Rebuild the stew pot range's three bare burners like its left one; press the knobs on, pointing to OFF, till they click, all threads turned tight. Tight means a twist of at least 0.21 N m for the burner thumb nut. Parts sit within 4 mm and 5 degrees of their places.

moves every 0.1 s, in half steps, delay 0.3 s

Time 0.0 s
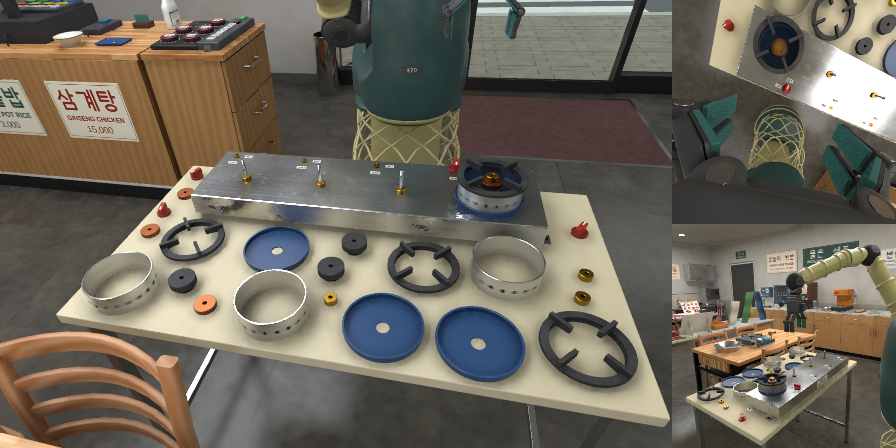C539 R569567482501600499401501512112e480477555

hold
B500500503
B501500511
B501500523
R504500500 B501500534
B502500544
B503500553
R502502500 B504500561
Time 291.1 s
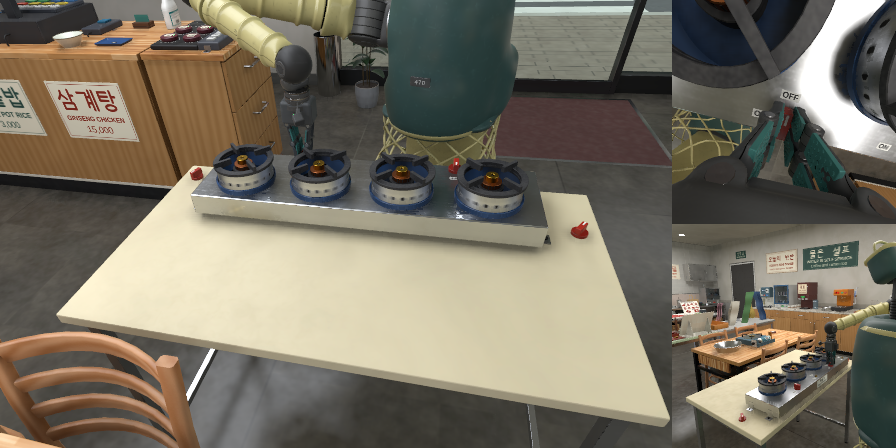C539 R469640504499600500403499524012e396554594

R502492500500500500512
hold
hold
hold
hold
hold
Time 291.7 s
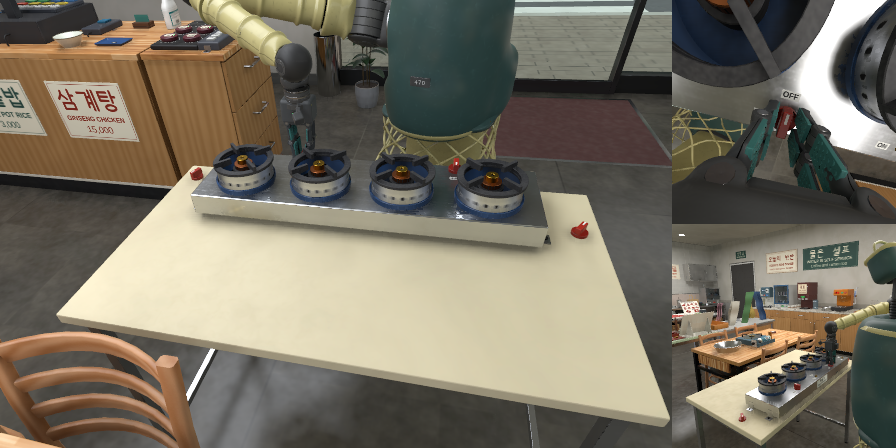C539 R469639504499600500403499524024e396553594

hold
R500474500e499498508
R494446501500502500500e500488520
R470430505500506500500e499486542
R445430510500508500500e497494561
R421446513502510500500e492508571
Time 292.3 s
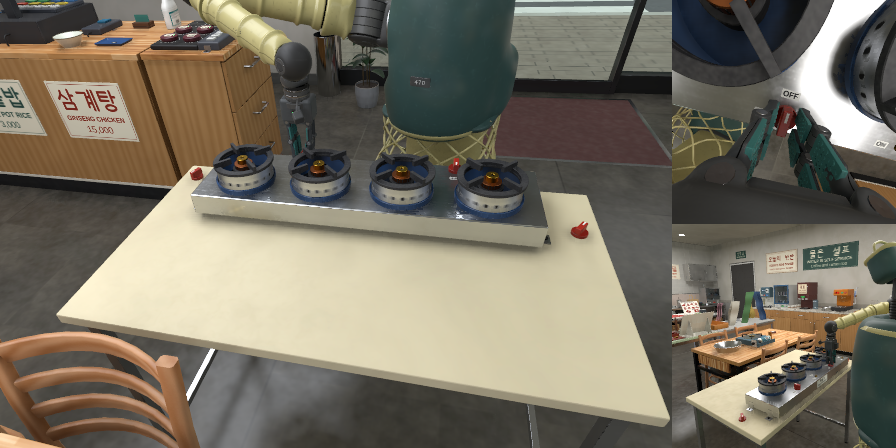C539 R469637504499600500403499524024e396553595

R405466515502512500500e490522574
R397482516500512500500e492528573
R395492518500512502500e494530567
R395498518500512502500e497532557
R395502516500512502500e496534555
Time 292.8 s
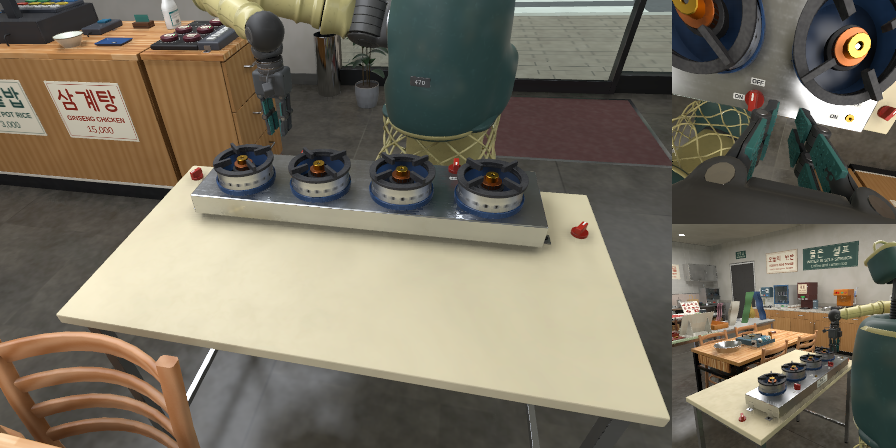C539 R452621507500600500405500532024e395554612

R395504518500512502500
R395504518500512502500
R395508516500512502500
R395514516500512502500
R401528517500512502500
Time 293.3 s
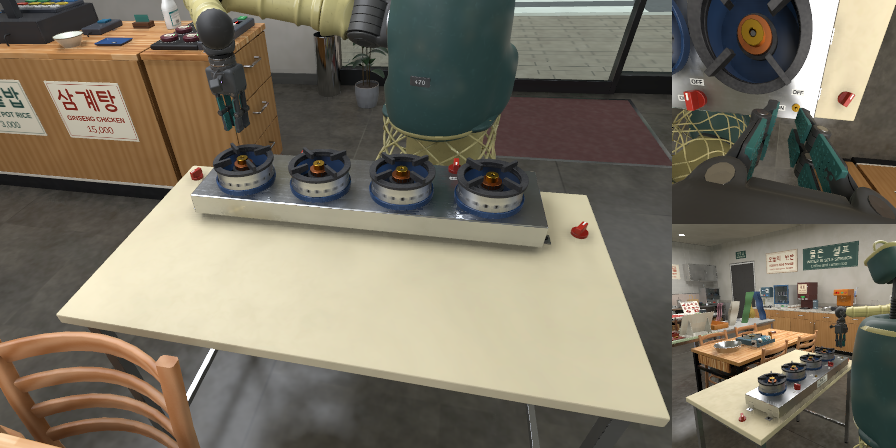C539 R423621513500600500409500542024e394562629

R409544517500512502500e499532522
R429564512500510502500
R447576508500508502500
R468572504500506502500
R486560502500504502500
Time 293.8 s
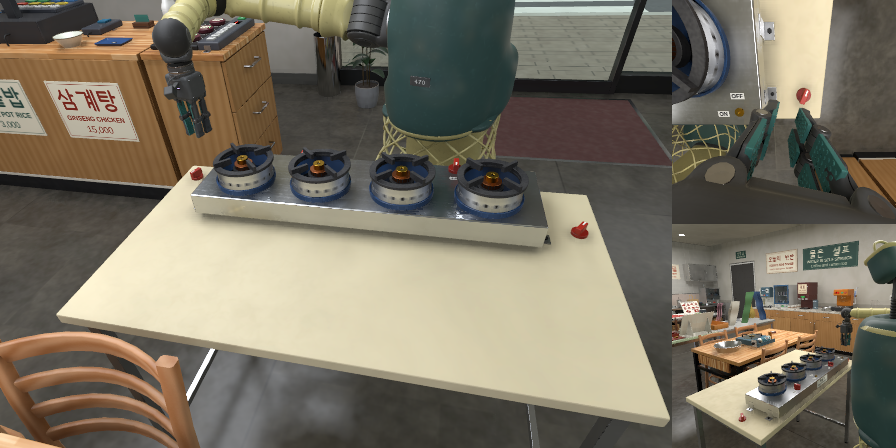C539 R395627518501600500415501552024e394569637

R496544500
R500528500500502502500
hold
R502502500
hold
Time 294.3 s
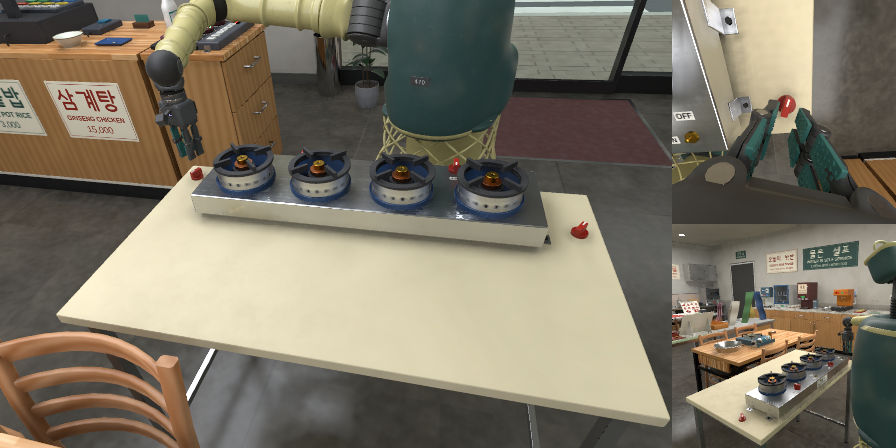C539 R387644519501600500417500556024e394573638

hold
hold
R498522498
R496544498
R496550498
R500544500498498500500
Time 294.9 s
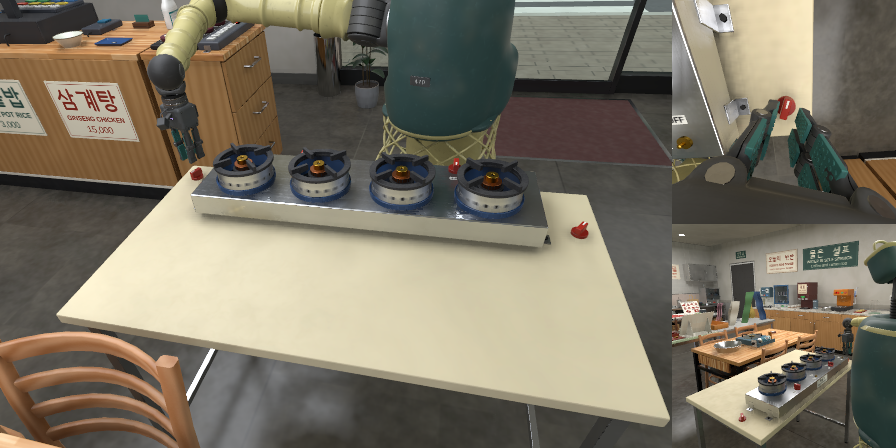C539 R387646519500600500418500557024e394574638

R502534502
R502526500
R500514500
hold
hold
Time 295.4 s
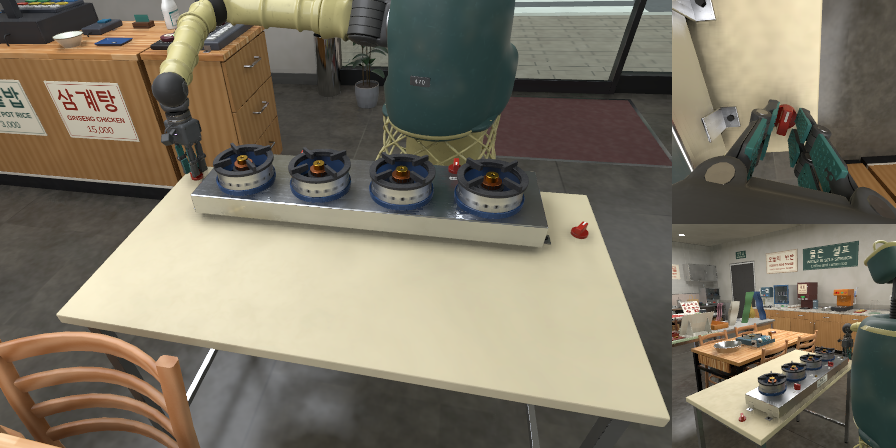C539 R386658519500600500417500556024e393575636

R502498500500500500476
hold
hold
hold
hold
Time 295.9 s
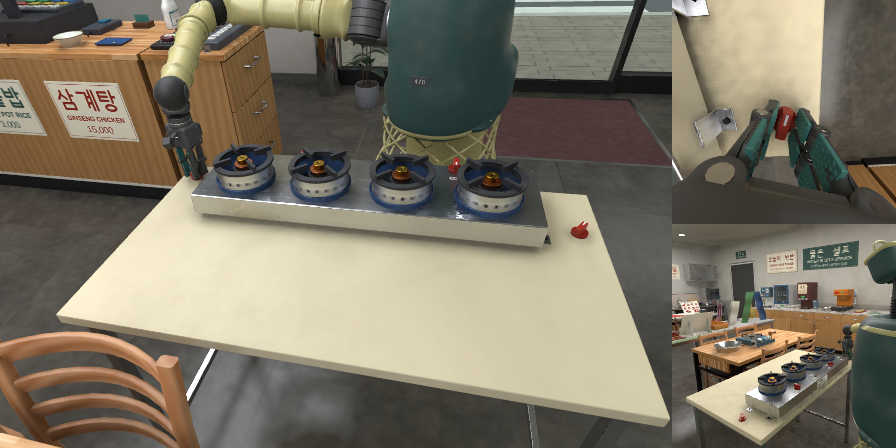C539 R386659519500600500417500556021e393575636

hold
R502470500e501504506
R504438498
R512412497500498500500
R521398493502496500500
R535394490502494500500
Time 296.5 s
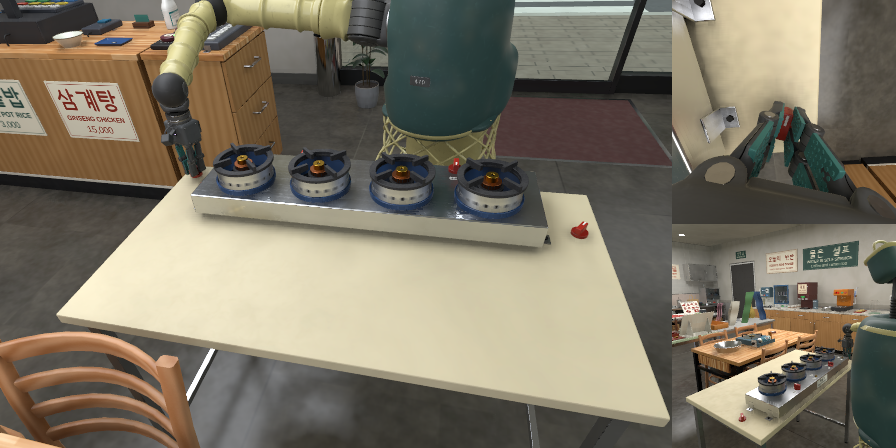C539 R386655519500600500417500556012e393576636

R549402488502494500500
R565414484502494500500
R578428481500492500500e501474476
R592448477500492500500e500474468
R604466474502492500500e499468460
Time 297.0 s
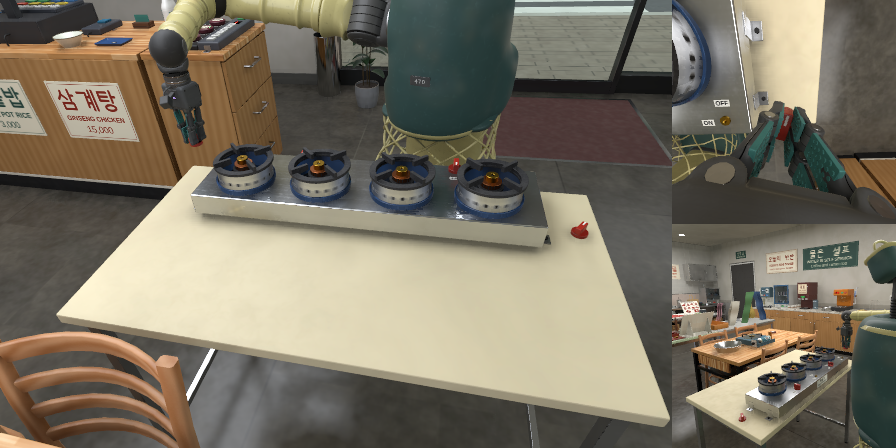C539 R395629517500600500415500553012e394570637

R608480473502492498500e500466452
R610490473500492498500e502468447
R612494473500492498500e502466445
R610494473500492498500e505464439
R610494473500492498500e507464437
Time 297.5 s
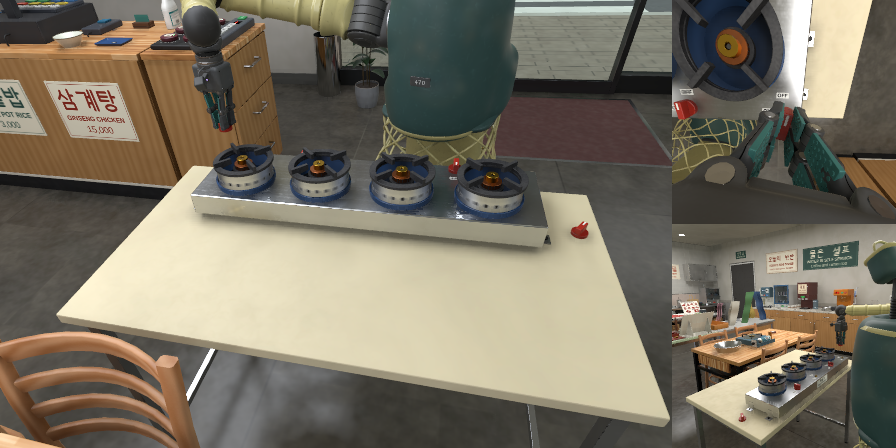C539 R421618510499600500411499546012e394561628

R610494473500492500500e510464428
R612496473500492498500e513462424
R610496473500492498500e517460422
R610494473500492498500e521460417
R610494473500492498500e526460412
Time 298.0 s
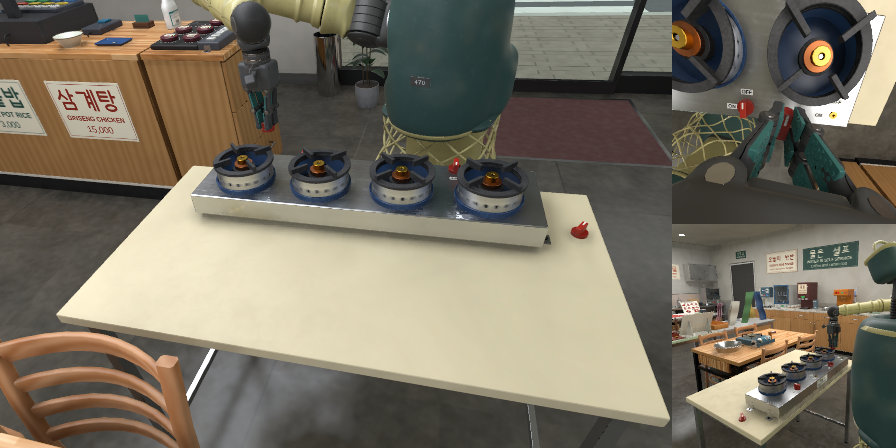C539 R451616502499600500408499539012e396551610

R610496473500492498500e532462410
R610498473500492498500e538464407
R610504473500492498500e541468405
R608514473500492498500e545474402
R598532477500492498500e542488407
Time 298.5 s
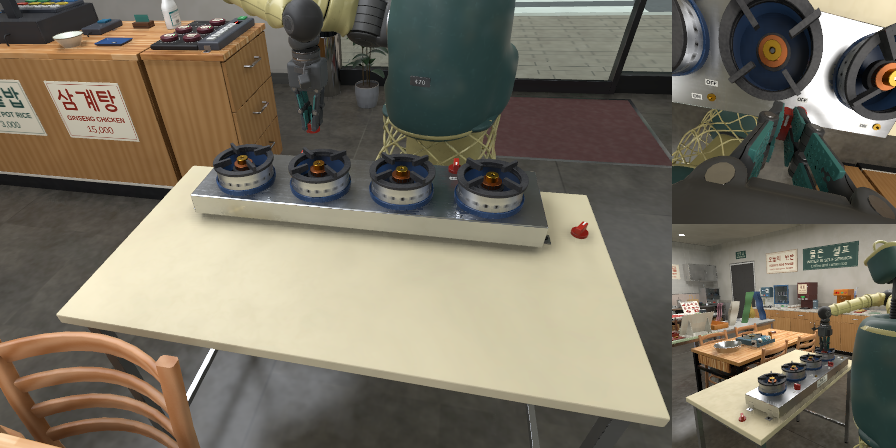C539 R480615495499600500405499532012e402539586

R582550480500492498500e535502415
R555558488e525514435
R532556494498498498500e513520456
R514544498498498498500e505518475
R506530499e500514486
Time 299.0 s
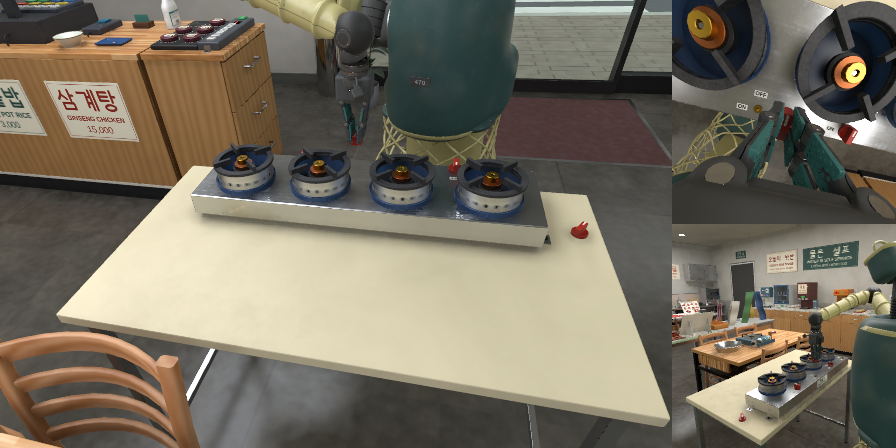C539 R506623488499600501403499525012e414534560

hold
hold
R500500502
hold
hold
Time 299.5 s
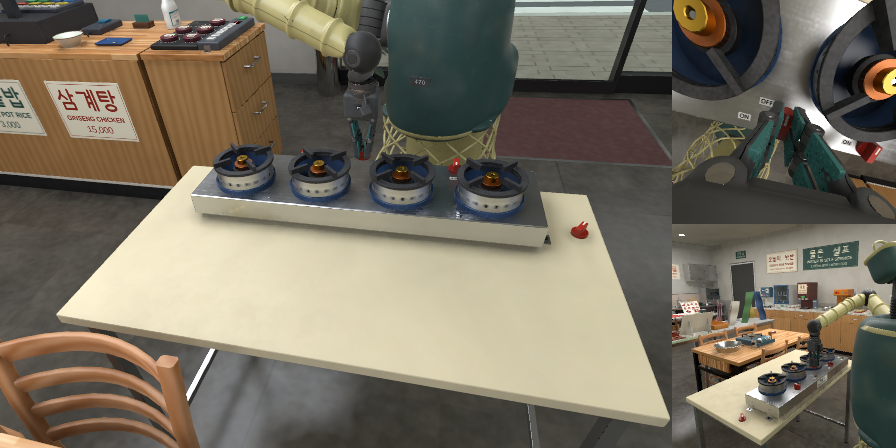C539 R508631487500600500403500524012e415537553

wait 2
R521504512
R541508523
R543514523e519496474
R537520520e515506472
R519526512e508510479
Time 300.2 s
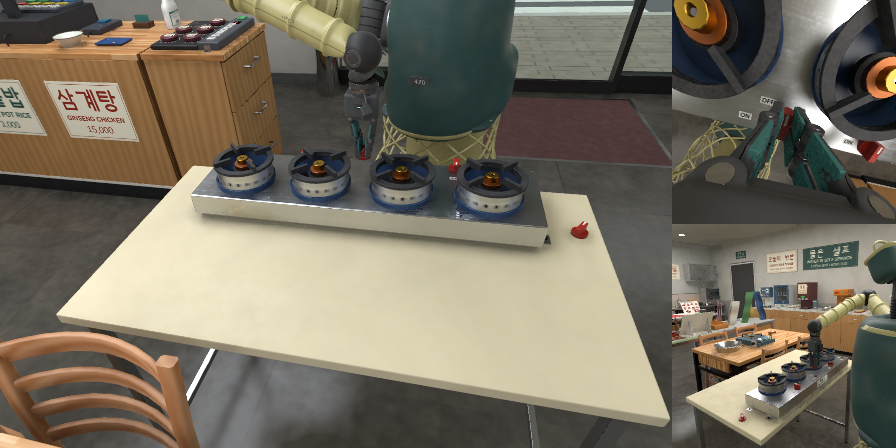C539 R510631489500600500403500524012e416537552

R506528503e503510488
R500526500e501512492
R500524500e501516490
R500524500
R500522500
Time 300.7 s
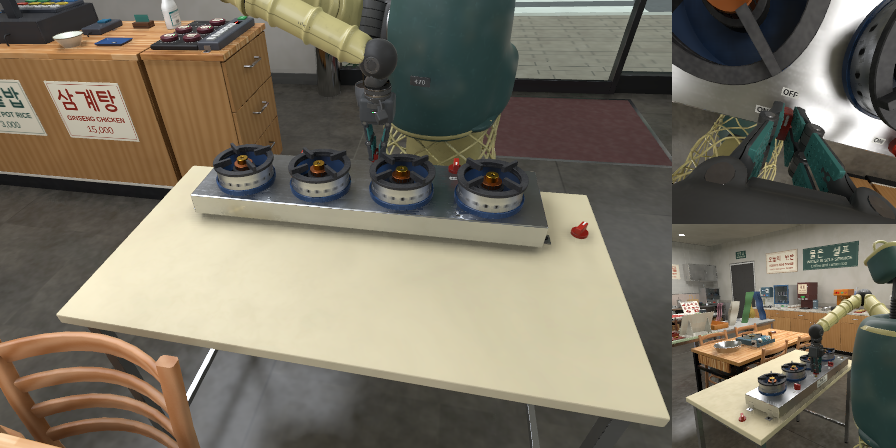C539 R518637493500600500403500524012e420538546

R502520500
hold
hold
hold
hold
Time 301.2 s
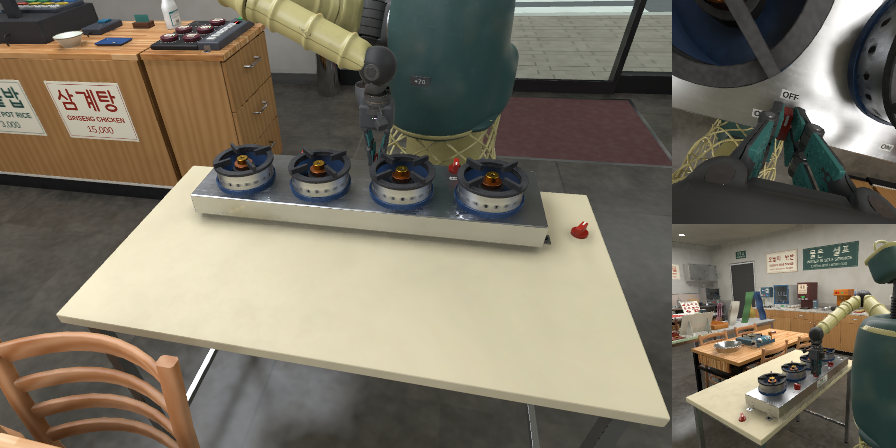C539 R518641493500600500403500524012e420539545

R500506500
R500496500
R502492500
hold
R502492500
hold
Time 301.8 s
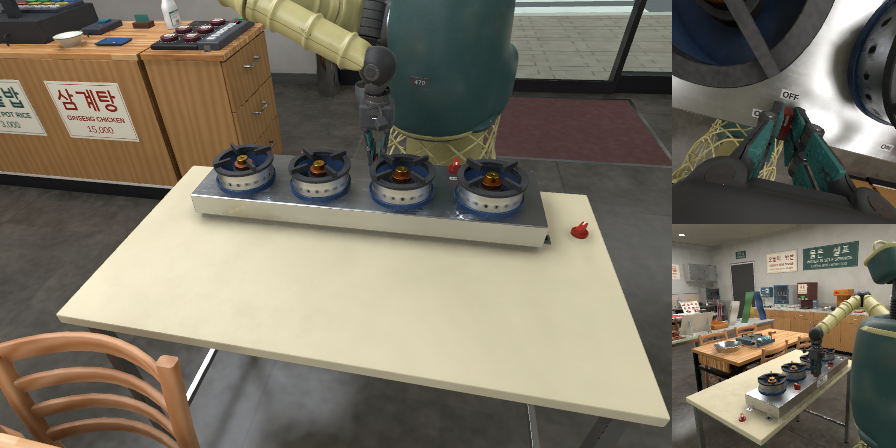C539 R518641493500600500403500524012e420539545

hold
R502492500502500500512
hold
hold
hold
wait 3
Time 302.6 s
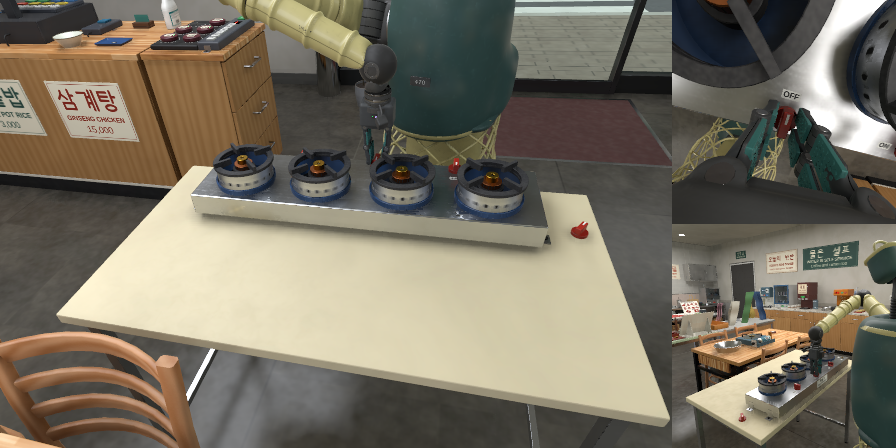C539 R518639493500600500403500524024e420538545

hold
hold
hold
R498502500
Re496506500
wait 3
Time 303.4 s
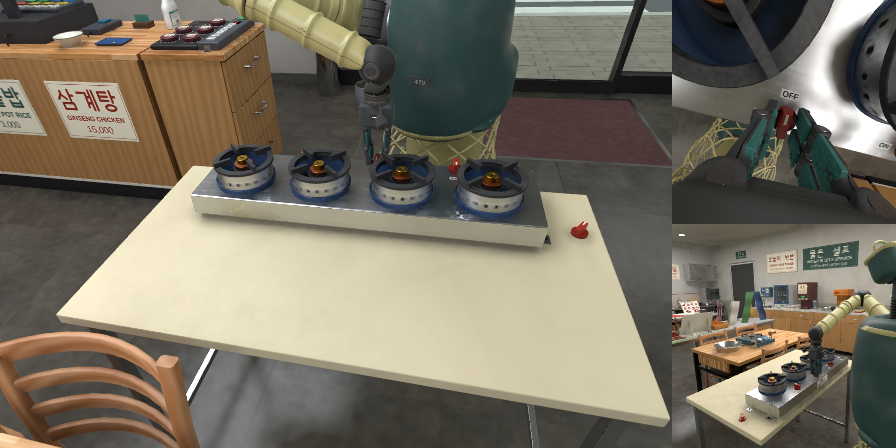C539 R517640493500600501403500524024e420538546

R502470500
R502440500e501472522
R502424500e499468528
R500424500e501468528
R500438498e503474522
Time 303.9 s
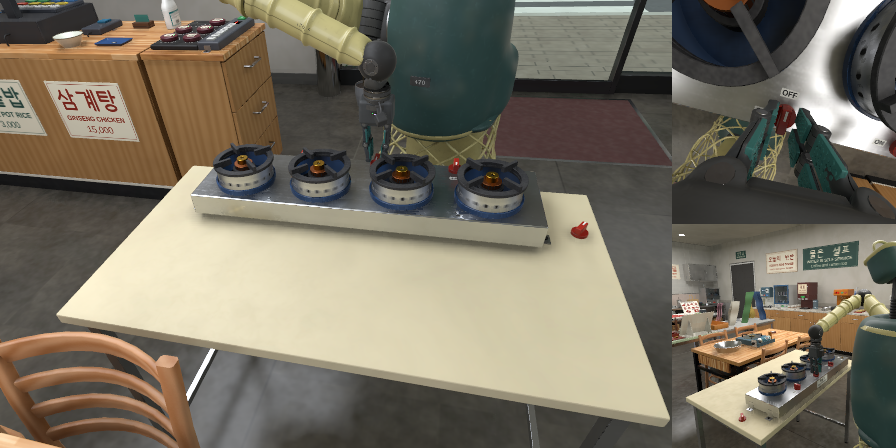C539 R517635492500600500403500524024e420538546

R500460500e502482516
R500480500e503492506
hold
hold
hold
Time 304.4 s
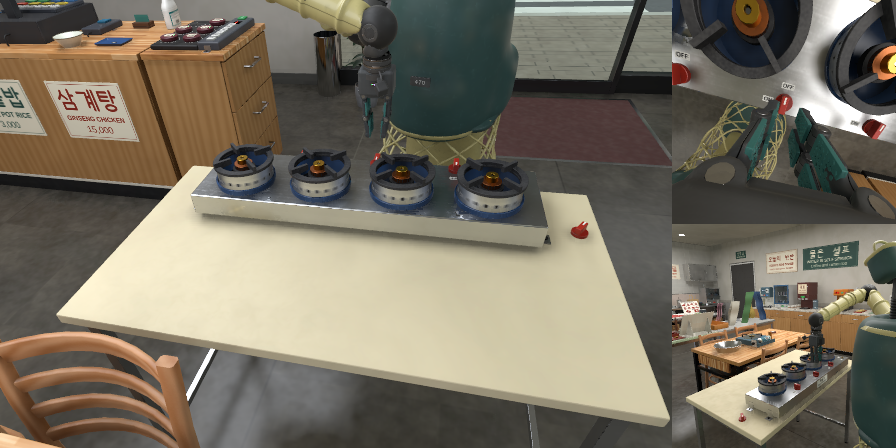C539 R517619493500600500403500524024e420530553

B500500501
B505500510
B514500527
R501502494 B523501545
R503504494500498500500 B529502558
B531502562
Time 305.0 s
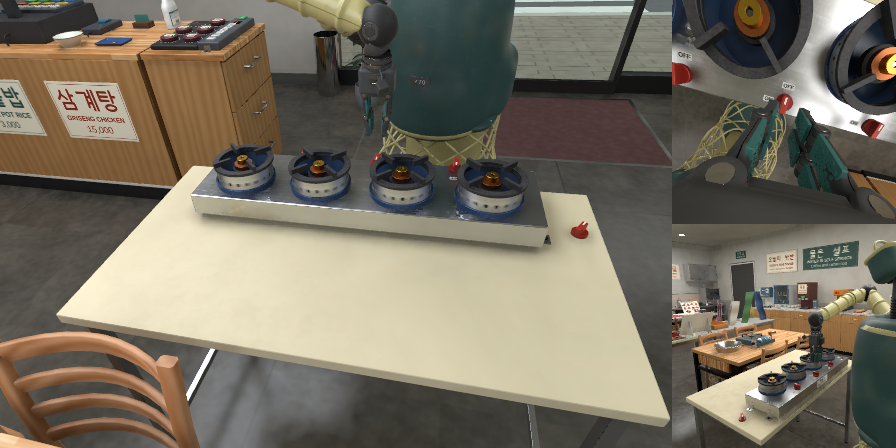C539 R518619492500600500403500523024e420530551

B530502558
B526502549
B518501534
R500498502 B508501516
R499496506
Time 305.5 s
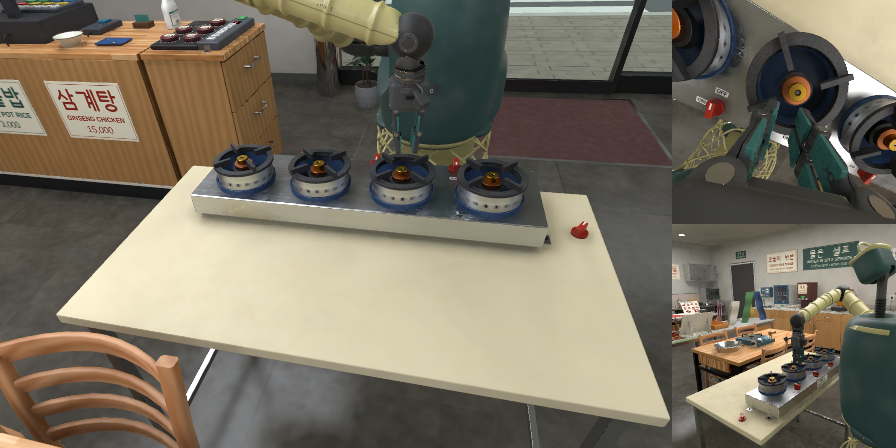C539 R535619468500600500400500503024e427530508

hold
R500500498500502500500
hold
hold
R500500502
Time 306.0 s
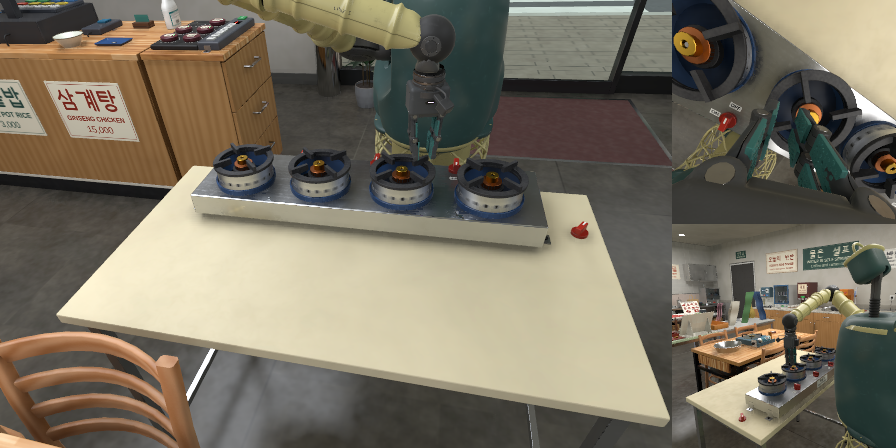C539 R541619462500600500400500497024e431530494

hold
hold
hold
R512484497500490500500 B500500500
R529470493500478500500
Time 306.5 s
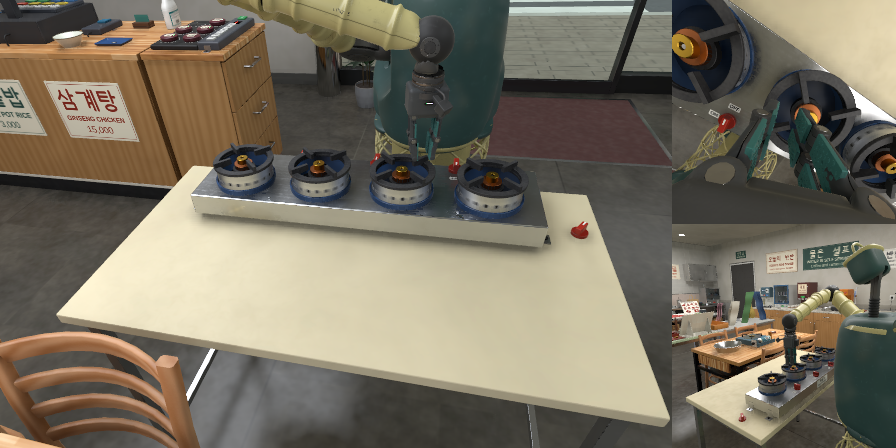C539 R541619462500600500400500498024e430530495

R560474483500458500500e546496460
R590488476500440500500e571510433
R601502470500432500500e586518424
R603508470500428500500e590526423
R603510472500428498500e590528429
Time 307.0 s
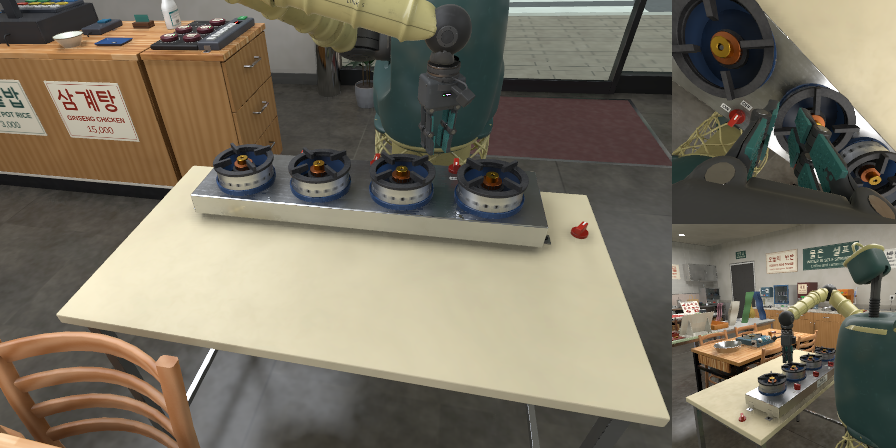C539 R550614459500600500404500474024e436528490

R605514472500428498500e591532433
R605518470500428498500e592536439
R603518470500430498500e592538445
R603516472500430498500e593542449
R603516472500428498500e593542455
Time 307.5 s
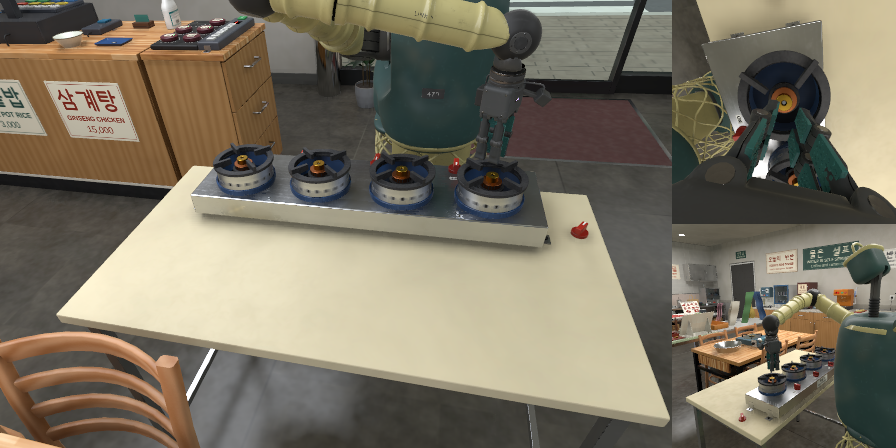C539 R579617450499600500442500419024e461535470

R603520470498428498500e594542461
R601524470498430498500e595542467
R597534473500432498500e591548471
R592546473500434498500e586552476
R576562477498440498500e572556480
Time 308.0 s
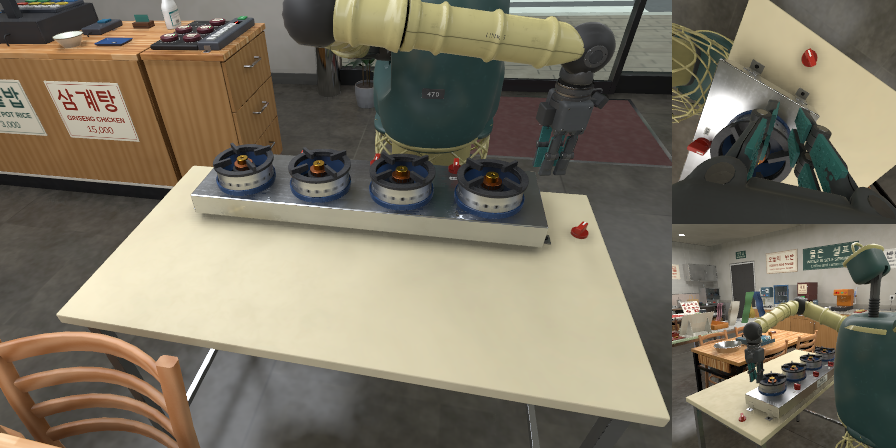C539 R607622442499600501507501400024e487546456

R556572483498450498500e554556484
R535570490498462496500e535548488
R517560494498474498500e517538492
R506542497498484498500
R502528500500490498500
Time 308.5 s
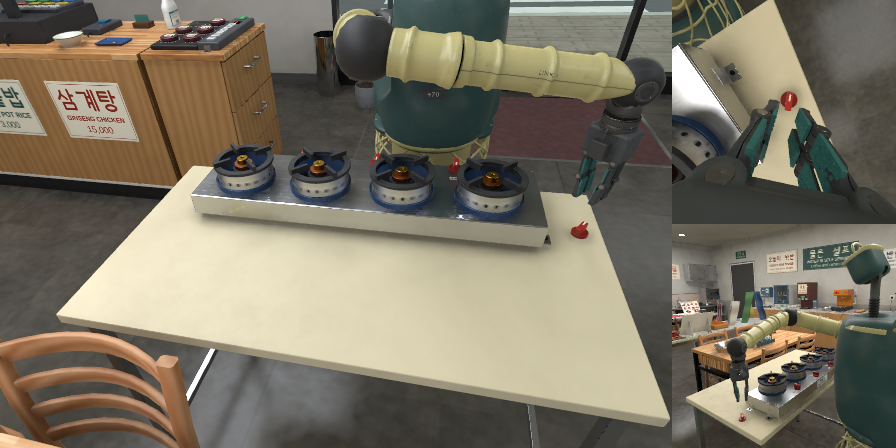C539 R628637436499600501558501419024e510561449

R500514500
hold
hold
hold
hold
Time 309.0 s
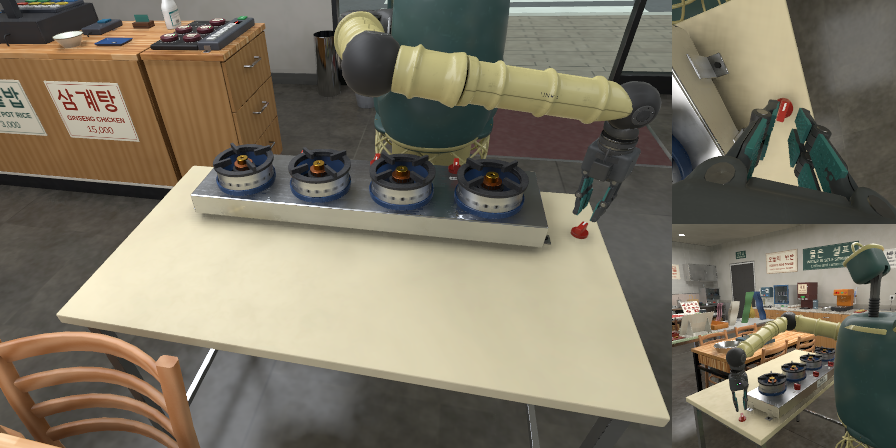C539 R629646435500600500567500426024e513567448

hold
R498520502
R498540504e504520498
R498546502e502530496
R500542500e502526496
R500534500e504516498
R500526502498500500500e506510499
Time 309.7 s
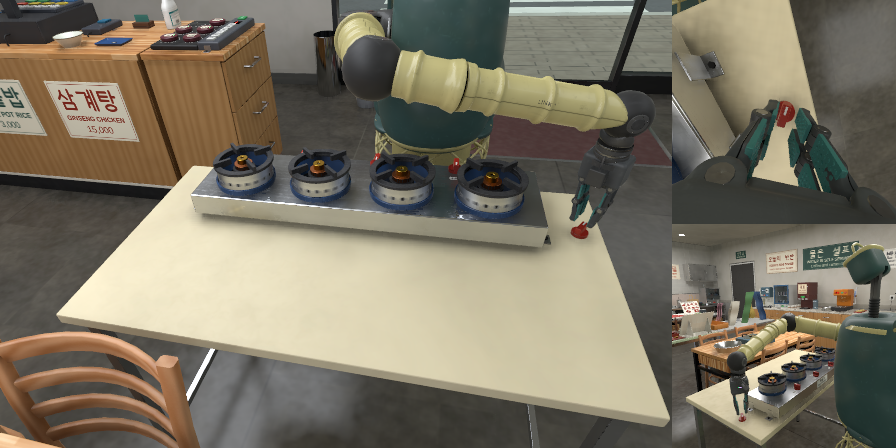C539 R629652436500600500567500426024e513569448

R500514502e504506500
Re502502500
hold
R500500500500500500476
hold
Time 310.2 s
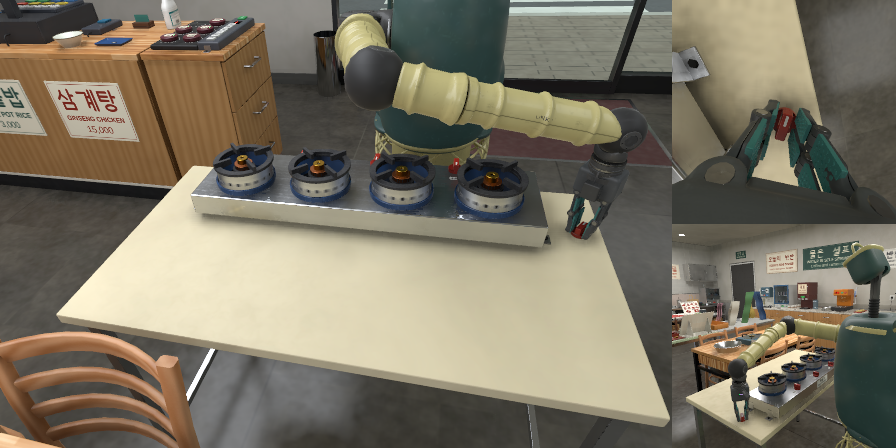C539 R629659436500600500567500426024e514574447

hold
hold
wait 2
R498470500500504500500
R496438498500508500500e488470503
R488410499500514500500e481456506
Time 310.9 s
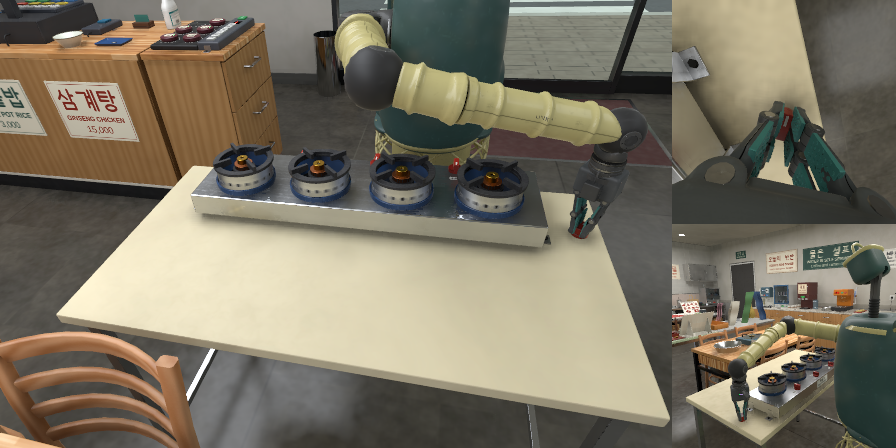C539 R629659436500600500567500426012e514574447

R476396499500520500500e473438511
R459394497500524502500e457434515
R445404496502526502500e443446515
R425420493502528500500e426450519
R407436493502530500500e410458522
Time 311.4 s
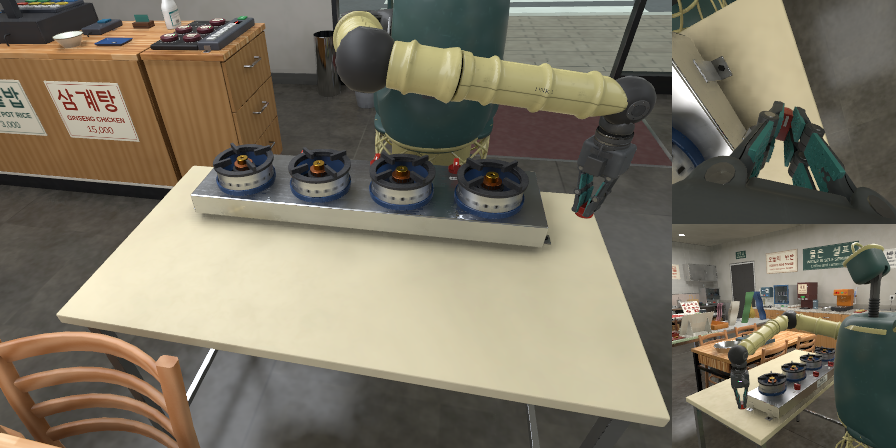C539 R626641435500600499559499419012e509563449

R389454495502534502500e396470526
R378472494500538502500e387476531
R373486495500538502500e385484535
R369494497502538502500e382488542
R367498501502540502500e381490550
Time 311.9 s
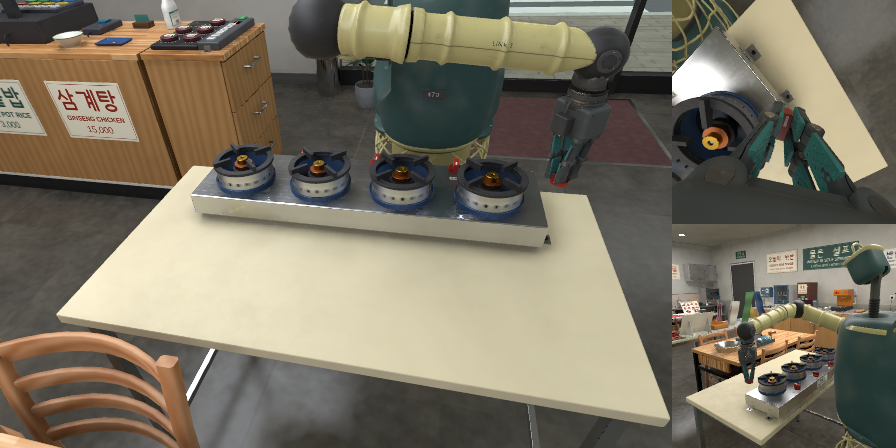C539 R604620434500600500534499406012e487551455

R367498503500540502500e384494556
R368498507500540502500e385494564
R367498513502542502500e389496569
R369498519502542502500e392500575
R370498523500542502500e397500582
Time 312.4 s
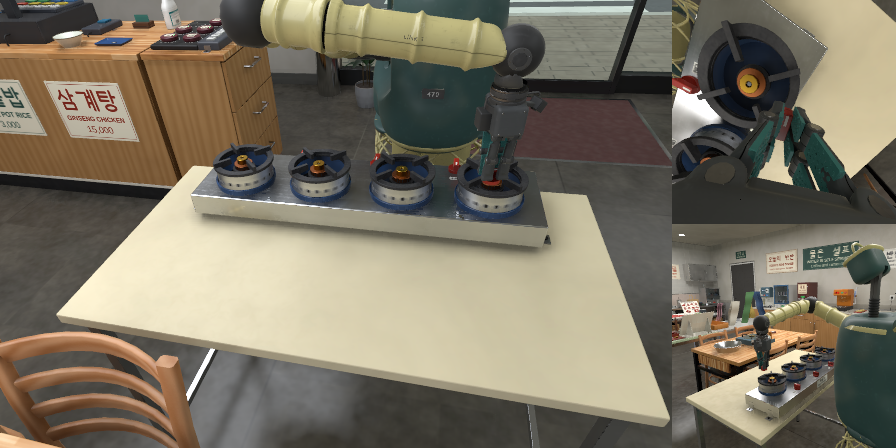C539 R568618435501600499498499400012e454547468

R370498529500542502500e400502590
R373498535502542502500e404506596
R376498543502542502500e409510601
R379498548502542502500e412514609
R379498554502544502500e417518614
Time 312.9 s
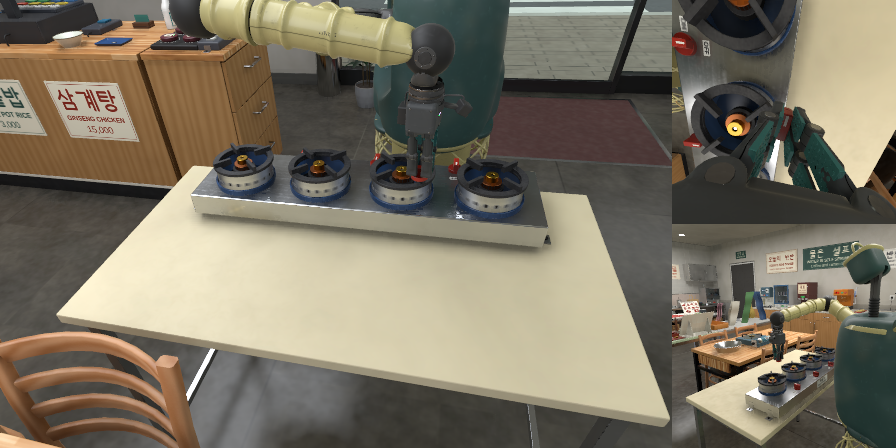C539 R532617441501600499459499409012e424547490

R382498560502542502500e421526620
R387498565500542502500e430530625
R389498569500542502500e437534632
R392496575502542502500e445538635
R394496579502540502500e452550638
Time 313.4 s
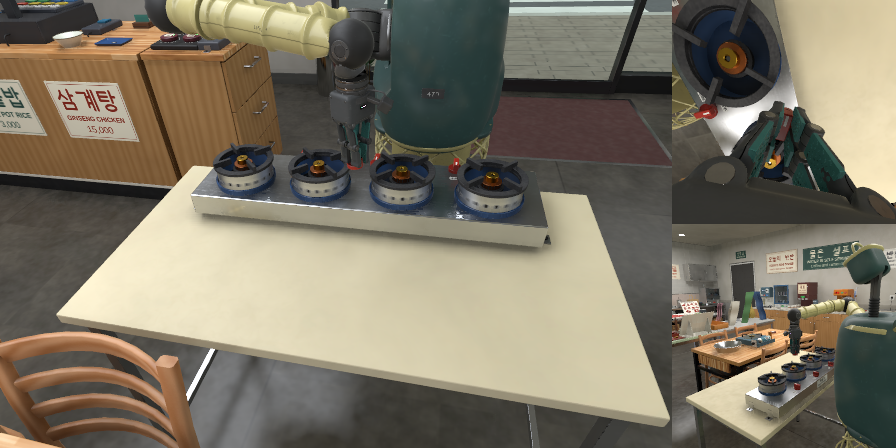C539 R499616455501600500426500432012e400552522

R399498584502540502500e460558642
R401498586502540502500e470564642
R403498588502540502500e480574643
R406498591502540502500
R408500591502538502500
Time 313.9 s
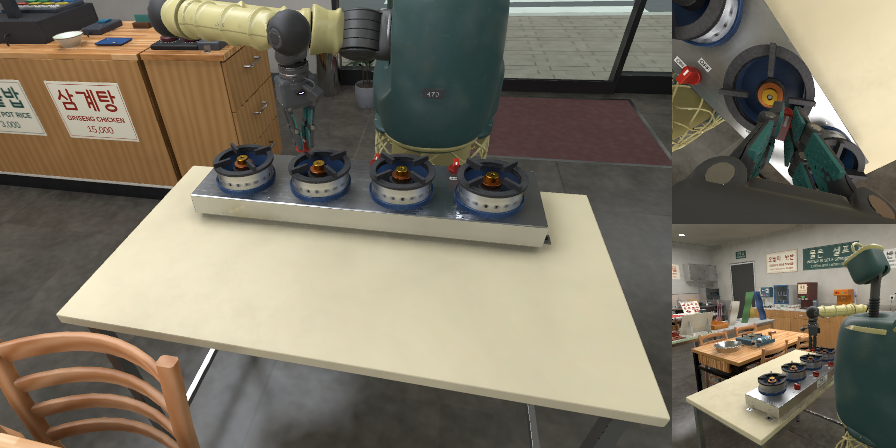C539 R470616476501600499406500466012e385565561

R412504591502538502500
R421510584502534502500
R432516572502530502500
R448524556504524502500
R462530541502518502500
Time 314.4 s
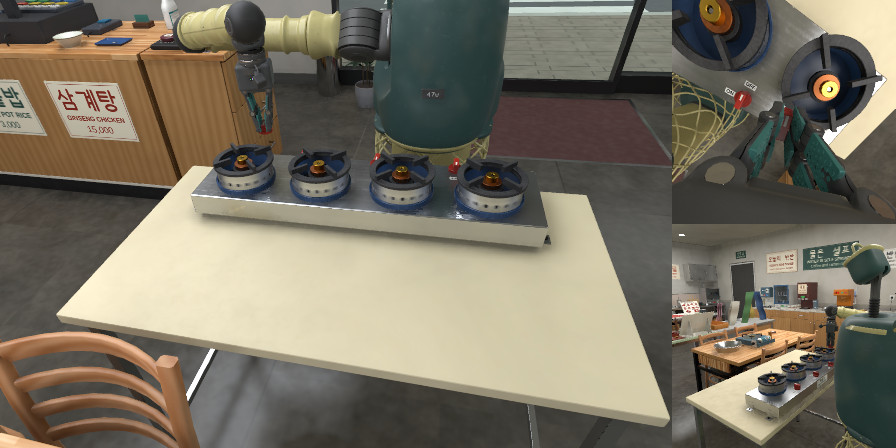C539 R444616501501600499400501502012e384589600

R478530523502512502500
R491524511502506502500
R498512502
hold
hold
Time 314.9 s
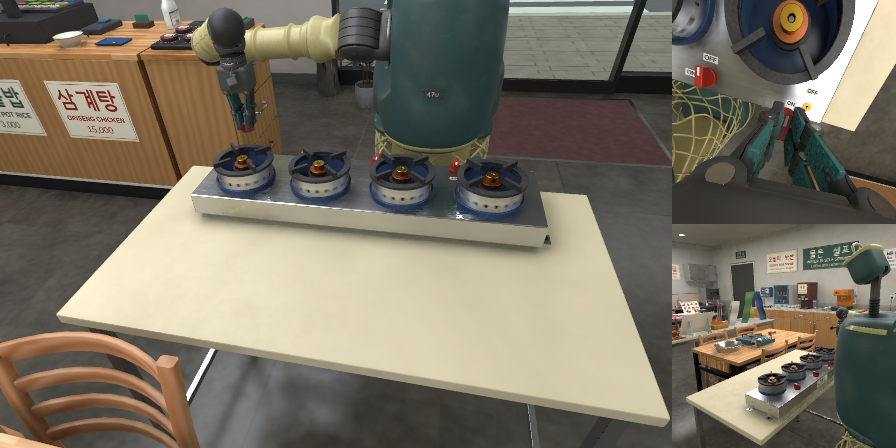C539 R431622515501600500403501523012e390604620

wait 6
R502498498
hold
hold
hold
R478510501
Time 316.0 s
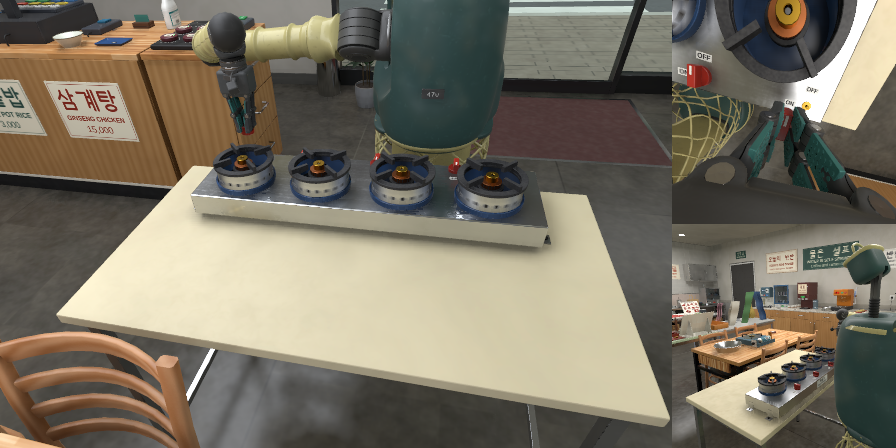C539 R431624515500600500403500524012e391604621

R454524499e511510525
R450542502
R458554501
R476552501
R494540499
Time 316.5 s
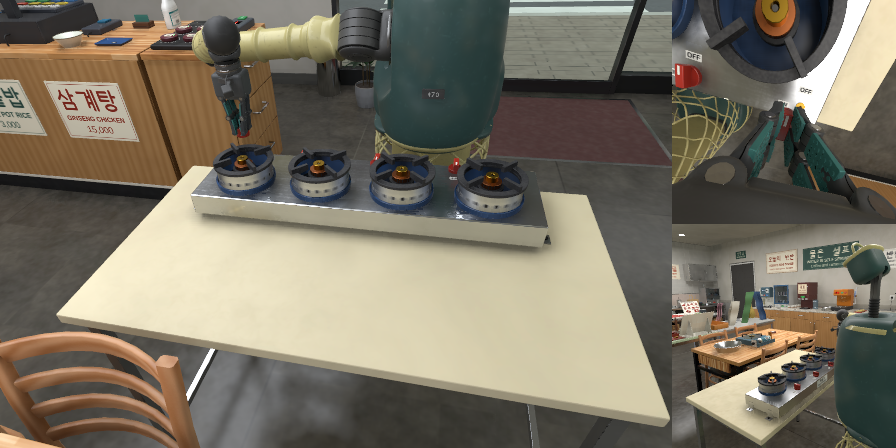C539 R426626515501600501403500524012e392606623

R502532500
R502526500
R500524502
R502530500
R502524500
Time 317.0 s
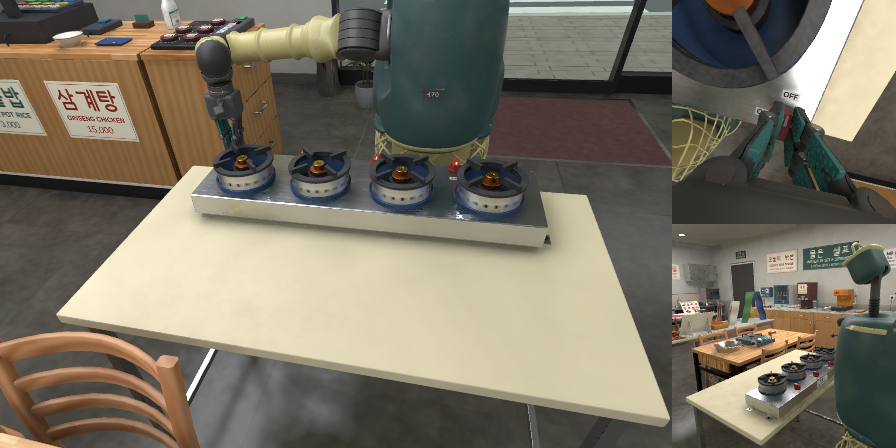C539 R420639515500600501403500523012e394608628

hold
hold
hold
hold
R502504498
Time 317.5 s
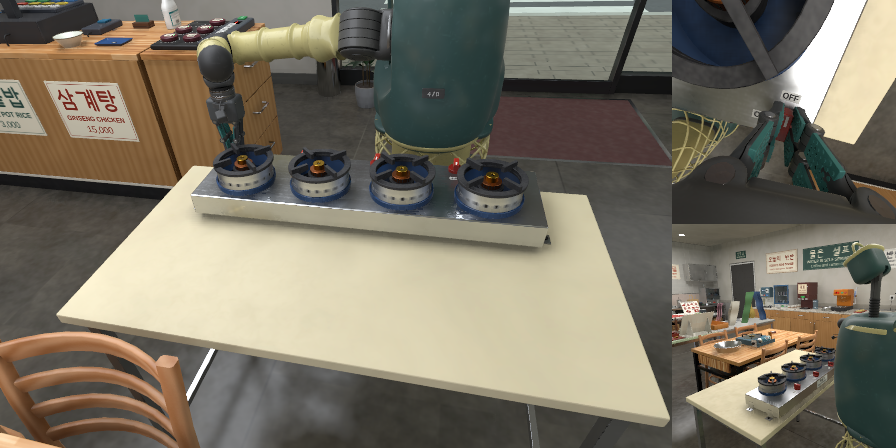C539 R420641516499600500403499524012e395608630

R502494498
R504490498
hold
hold
R504490498502500500512
hold
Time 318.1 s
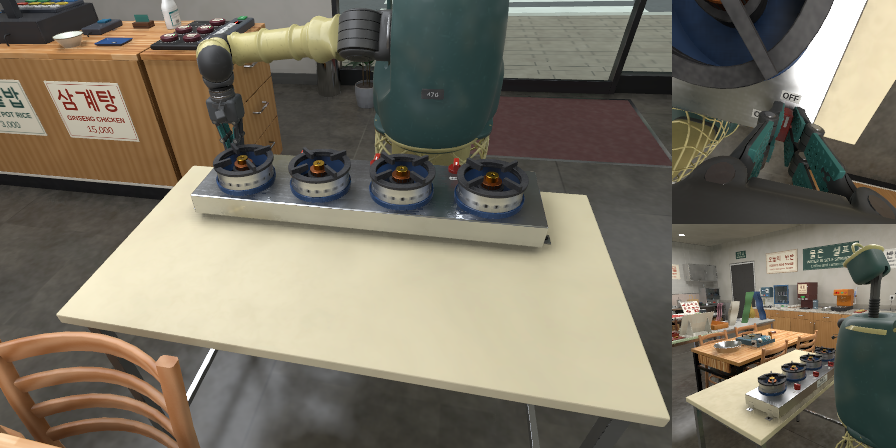C539 R420641516500600500403500524012e395609630

hold
R502500500500500500500
hold
hold
hold
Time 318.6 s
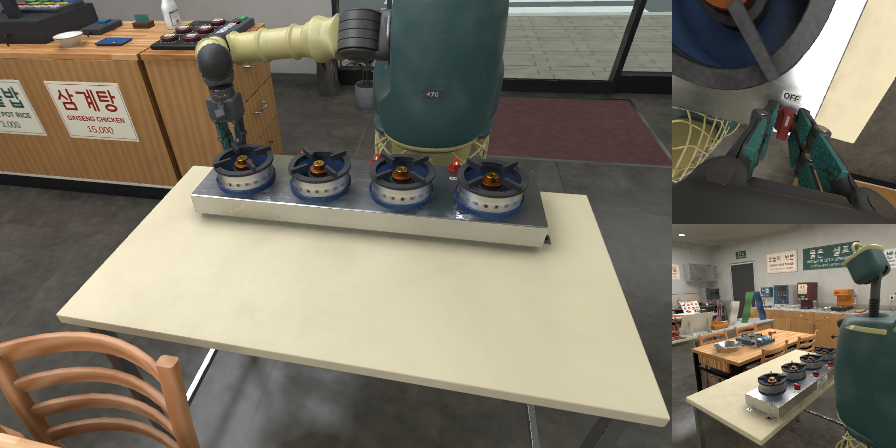C539 R420640515500600501403500523024e394608629

R502498500
hold
R500484500
R500456500
R502426498500500500536
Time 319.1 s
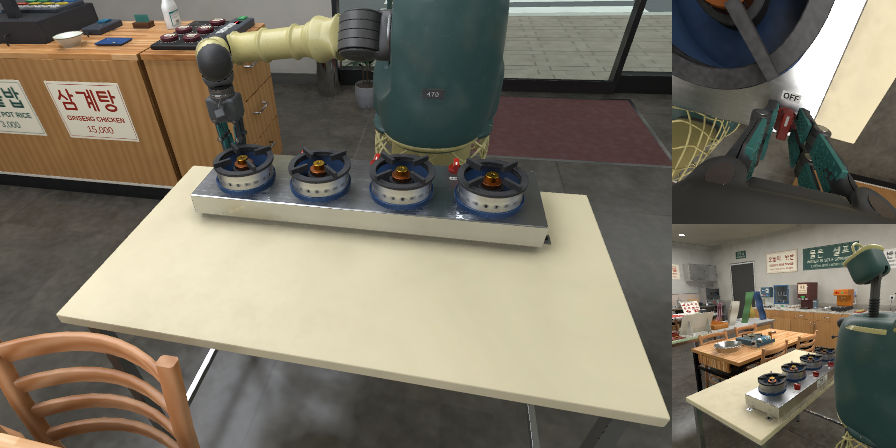C539 R420640515500600501403500524024e394608629

R502404496
R501394494
R499390490
R498402486
R498424484
